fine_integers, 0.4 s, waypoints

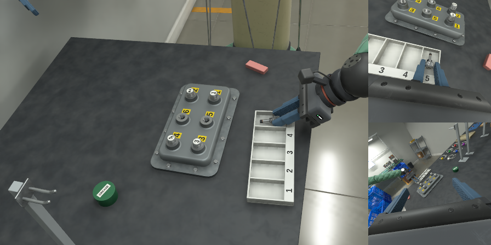R 814 -269 286, 47 84 -27, 80 -54 -27, 110. L 853 279 24, 13 -76 -64, -98 -17 0, 23. Camera 1468 388 718, -58 -34 -74, -35 92 -15
81365,-26946,28602,-18889,-7712,-12146,11000,85338,27933,2374,18684,-15678,8704,2252

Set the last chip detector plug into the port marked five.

81346,-26953,28614,-18879,-7712,-12159,11000,85353,27888,2388,18690,-15674,8704,0
